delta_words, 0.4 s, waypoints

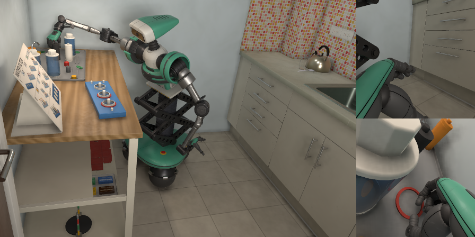R -803 662 2099, 0 100 1, -27 1 -96, 8, tips 18 31 106, 18 64 108, 6 44 74, -10 40 66, -22 39 59. L 324 1159 1797, 79 55 27, -3 48 -87, 96, tips 15 12 123, 21 -106 124, 4 -106 125, -13 -107 122, -28 -104 102. Base. Camera 1532, 6 47 88, 99 -12 0

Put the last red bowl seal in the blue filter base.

R right 3 down 32 away 7 tipleft 1 open 1t500500500i500500500m500500499r500500500l501500500 L right 0 B500500500
